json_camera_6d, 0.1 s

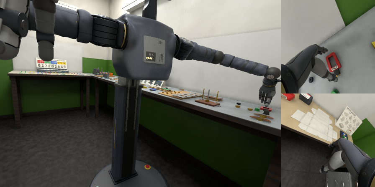R -98 -44 116, -8 98 19, 41 21 -89, 61, tips 15 -6 125, 15 97 126, 6 43 74, -10 41 66, -21 39 60. L 832 69 849, -8 98 20, -72 8 -69, 96, tips 15 12 123, 21 -105 125, 4 -106 126, -13 -107 121, -28 -105 102. Base. Camera 1025, 8 -98 -19
{"right": {"position": [-0.098, -0.044, 0.116], "rotation": [0.911, -0.006, 0.413, 0.405, 0.205, -0.891], "gripper": 0.061, "thumb": [0.015, -0.006, 0.125], "index": [0.015, 0.097, 0.126], "middle": [0.006, 0.043, 0.074], "ring": [-0.010, 0.041, 0.066], "little": [-0.021, 0.039, 0.060]}, "left": {"position": [0.832, 0.069, 0.849], "rotation": [0.688, 0.198, -0.699, -0.722, 0.084, -0.687], "gripper": 0.096, "thumb": [0.015, 0.012, 0.123], "index": [0.021, -0.105, 0.125], "middle": [0.004, -0.106, 0.126], "ring": [-0.013, -0.107, 0.121], "little": [-0.028, -0.105, 0.102]}, "base": [0.000, 0.000, 0.000]}

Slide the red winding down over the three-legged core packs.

{"right": {"position": [-0.098, -0.044, 0.116], "rotation": [0.911, -0.006, 0.413, 0.405, 0.205, -0.891], "gripper": 0.061, "thumb": [0.015, -0.006, 0.125], "index": [0.015, 0.100, 0.125], "middle": [0.006, 0.043, 0.075], "ring": [-0.010, 0.041, 0.066], "little": [-0.021, 0.039, 0.060]}, "left": {"position": [0.832, 0.072, 0.850], "rotation": [0.687, 0.198, -0.699, -0.722, 0.084, -0.687], "gripper": 0.096, "thumb": [0.015, 0.011, 0.123], "index": [0.021, -0.106, 0.125], "middle": [0.004, -0.106, 0.125], "ring": [-0.013, -0.106, 0.122], "little": [-0.028, -0.105, 0.102]}, "base": [0.000, 0.000, 0.000]}
